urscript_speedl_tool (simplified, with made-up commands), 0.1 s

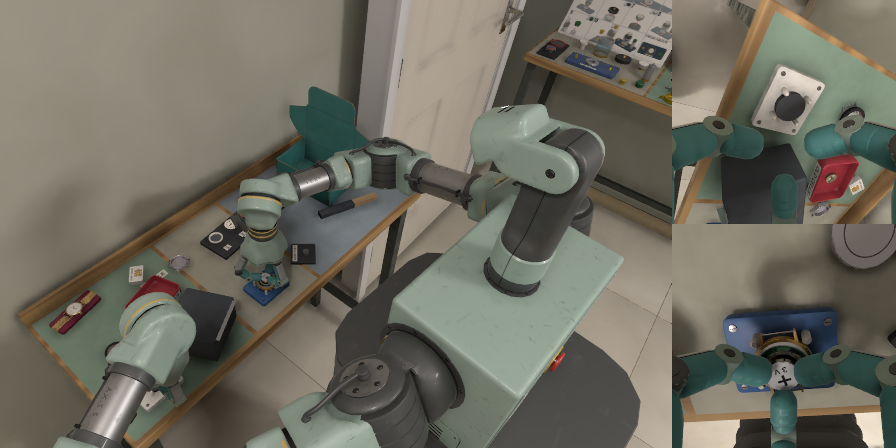R -108 882 671, -1 100 0, 96 0 27, 17, tips 0 -17 133, 14 8 133, -14 8 133. L -264 799 393, -26 95 19, -93 -20 -31, 31, tips 0 23 133, 20 -12 132, -20 -11 132. Base. Camera 918, 4 72 69, 100 -5 0

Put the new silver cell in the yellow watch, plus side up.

right: speedl(in_tool([0.000, -0.002, 0.013, 0.00, 0.00, 0.00]), a=5)
right: rq_move(251)
right: set_thumb([0.000, 0.000, 0.000])
right: set_index([0.000, 0.000, 0.000])
right: set_middle([0.000, 0.000, 0.000])
left: speedl(in_tool([0.000, 0.000, 0.000, 0.00, 0.00, 0.00]), a=5)
left: rq_move(199)
left: set_thumb([0.000, 0.000, 0.000])
left: set_index([0.000, 0.000, 0.000])
left: set_middle([0.000, 0.000, 0.000])
set_base([0.000, 0.000, 0.00])
